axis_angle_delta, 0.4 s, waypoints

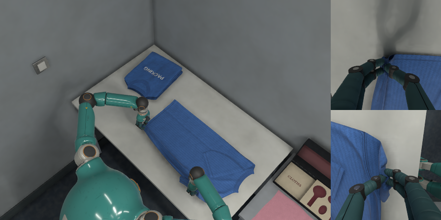R 410 -211 78, 3 0 -100, -100 0 -3, 0, tips 0 -8 145, 12 4 146, -12 5 146. L 501 298 48, -2 0 -100, 100 0 -2, 0, tips 0 4 146, 12 -11 146, -12 -10 147. Base. Camera -138 -559 1801, 39 40 -83, 72 -70 0

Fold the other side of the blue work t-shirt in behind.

right position: 2.5 0.0 2.4; rotation: -0.26 0.94 -0.23 1.9; gripper: 0.0; thumb: 0.0 2.9 -1.9; index: 0.0 -2.4 -1.3; middle: 0.0 -2.3 -1.3
left position: 0.9 0.0 0.8; rotation: 0.88 0.37 0.30 0.1; thumb: 0.0 -3.1 -2.1; index: 0.0 2.3 -1.1; middle: 0.0 2.5 -1.3
base: 0.0 0.0 0.0
